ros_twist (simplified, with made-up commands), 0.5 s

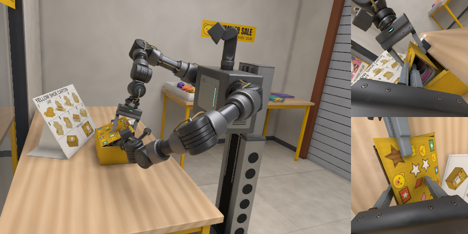R 531 -37 120, 27 10 -96, 96 3 28, 80. L 532 41 131, 6 -100 -4, -44 1 -90, 7. Base. Camera 696 1188 550, -31 -91 -27, -95 30 9

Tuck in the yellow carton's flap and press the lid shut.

right_twist: {linear: {x: -0.001, y: -0.001, z: -0.002}, angular: {x: 0.02, y: -0.02, z: 0.00}}
right_gripper: {position: 0.079}
left_twist: {linear: {x: 0.003, y: 0.001, z: 0.000}, angular: {x: -0.01, y: -0.03, z: 0.01}}
left_gripper: {position: 0.006}
cmd_vel: {linear: {x: 0.000, y: 0.000}, angular: {z: 0.000}}
